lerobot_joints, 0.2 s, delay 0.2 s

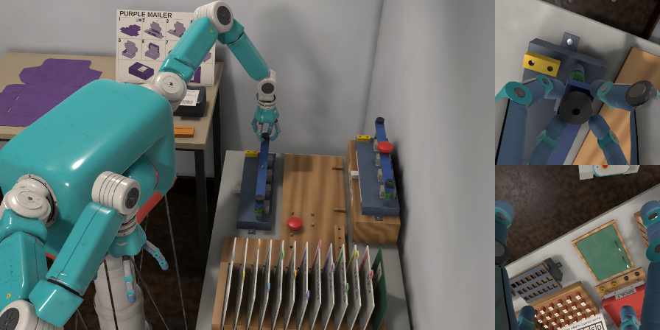R joints 68 63 -26 136 -65 115 -128, 282 -248 401, 0 0 -100, 79 62 0, 126, tips 0 -73 123, 72 0 123, 0 72 123, -72 0 123. L joints 58 114 -118 97 117 -34 -119, 160 681 113, -1 1 -100, 6 100 1, 34, tips 0 24 123, 24 0 123, 0 -24 123, -24 0 123. Torso joints 554. Base. Camera 896 -935 1388, -35 70 -62, 89 45 1
{"right_j1.pos": 67.7, "right_j2.pos": 63.4, "right_j3.pos": -26.4, "right_j4.pos": 135.7, "right_j5.pos": -64.6, "right_j6.pos": 115.5, "right_j7.pos": -127.5, "right_grip.pos": 100, "right_thumb_x.pos": 0.0, "right_thumb_y.pos": -72.6, "right_thumb_z.pos": 123.2, "right_index_x.pos": 72.4, "right_index_y.pos": 0.0, "right_index_z.pos": 123.3, "right_middle_x.pos": 0.0, "right_middle_y.pos": 72.4, "right_middle_z.pos": 123.3, "right_ring_x.pos": -72.4, "right_ring_y.pos": 0.0, "right_ring_z.pos": 123.3, "left_j1.pos": 57.9, "left_j2.pos": 114.3, "left_j3.pos": -118.3, "left_j4.pos": 96.9, "left_j5.pos": 116.9, "left_j6.pos": -33.7, "left_j7.pos": -119.3, "left_grip.pos": 27, "left_thumb_x.pos": 0.0, "left_thumb_y.pos": 23.8, "left_thumb_z.pos": 123.3, "left_index_x.pos": 24.0, "left_index_y.pos": 0.0, "left_index_z.pos": 123.1, "left_middle_x.pos": 0.0, "left_middle_y.pos": -23.6, "left_middle_z.pos": 122.7, "left_ring_x.pos": -24.0, "left_ring_y.pos": 0.0, "left_ring_z.pos": 122.9, "t1.pos": 554.3, "forward.pos": 0.0, "left.pos": 0.0, "turn_left.pos": 0.0}

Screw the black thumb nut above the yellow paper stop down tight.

{"right_j1.pos": 67.7, "right_j2.pos": 63.4, "right_j3.pos": -26.4, "right_j4.pos": 135.8, "right_j5.pos": -64.6, "right_j6.pos": 115.5, "right_j7.pos": -127.5, "right_grip.pos": 100, "right_thumb_x.pos": 0.0, "right_thumb_y.pos": -72.5, "right_thumb_z.pos": 123.2, "right_index_x.pos": 72.3, "right_index_y.pos": 0.0, "right_index_z.pos": 123.3, "right_middle_x.pos": 0.0, "right_middle_y.pos": 72.3, "right_middle_z.pos": 123.3, "right_ring_x.pos": -72.3, "right_ring_y.pos": 0.0, "right_ring_z.pos": 123.3, "left_j1.pos": 54.0, "left_j2.pos": 114.2, "left_j3.pos": -114.8, "left_j4.pos": 96.8, "left_j5.pos": 118.1, "left_j6.pos": -33.3, "left_j7.pos": -68.8, "left_grip.pos": 27, "left_thumb_x.pos": 0.0, "left_thumb_y.pos": 23.4, "left_thumb_z.pos": 122.9, "left_index_x.pos": 24.9, "left_index_y.pos": 0.0, "left_index_z.pos": 122.8, "left_middle_x.pos": 0.0, "left_middle_y.pos": -23.6, "left_middle_z.pos": 122.7, "left_ring_x.pos": -23.4, "left_ring_y.pos": 0.0, "left_ring_z.pos": 123.0, "t1.pos": 554.3, "forward.pos": 0.0, "left.pos": 0.0, "turn_left.pos": 0.0}
